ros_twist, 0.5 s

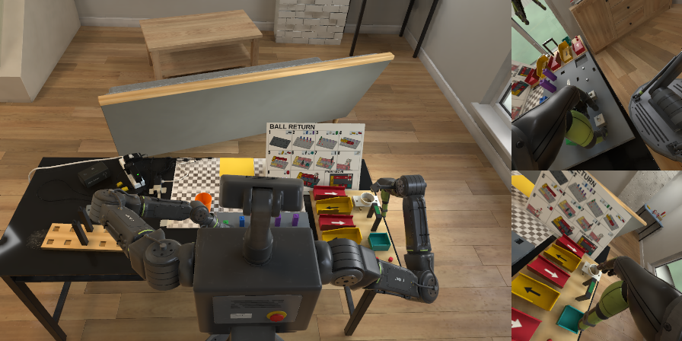R 403 -473 222, -2 0 -100, 100 1 -2, 96, tips 15 -12 123, 21 106 124, 4 106 125, -13 107 122, -28 104 102. L 312 67 34, -16 -1 -99, -1 100 0, 23, tips 15 -21 124, 15 -75 125, 7 -43 70, -10 -41 62, -22 -40 55. Base. Camera -448 56 1247, 70 -6 -71, -4 -100 5

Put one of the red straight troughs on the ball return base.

right_twist: {linear: {x: 0.001, y: 0.000, z: -0.001}, angular: {x: 0.00, y: 0.00, z: 0.00}}
right_gripper: {position: 0.096}
right_thumb: {thumb_x: 0.000, thumb_y: 0.000, thumb_z: 0.000}
right_index: {index_x: 0.000, index_y: 0.000, index_z: 0.000}
right_middle: {middle_x: 0.000, middle_y: 0.000, middle_z: 0.000}
right_ring: {ring_x: 0.000, ring_y: 0.000, ring_z: 0.000}
right_little: {little_x: 0.000, little_y: 0.000, little_z: 0.000}
left_twist: {linear: {x: 0.022, y: 0.090, z: 0.140}, angular: {x: 0.00, y: -0.05, z: 0.39}}
left_gripper: {position: 0.010}
left_thumb: {thumb_x: 0.002, thumb_y: -0.017, thumb_z: -0.001}
left_index: {index_x: 0.000, index_y: 0.011, index_z: 0.002}
left_middle: {middle_x: 0.000, middle_y: 0.001, middle_z: 0.005}
left_ring: {ring_x: 0.001, ring_y: 0.002, ring_z: 0.007}
left_little: {little_x: 0.001, little_y: 0.002, little_z: 0.009}
cmd_vel: {linear: {x: 0.000, y: 0.000}, angular: {z: 0.000}}
